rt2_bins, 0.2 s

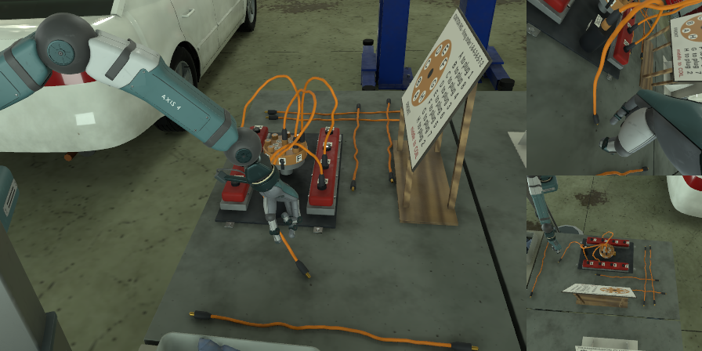R -44 -641 979, -43 8 -90, 48 -82 -30, 17, tips 15 24 125, 15 69 126, 7 44 74. Base. Camera -819 -443 1660, 82 -17 -55, -25 -97 -7

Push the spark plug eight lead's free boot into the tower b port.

0 122 110 101 132 129 131 211 128 128 128 128 128 128 128 128 128 128 128 128
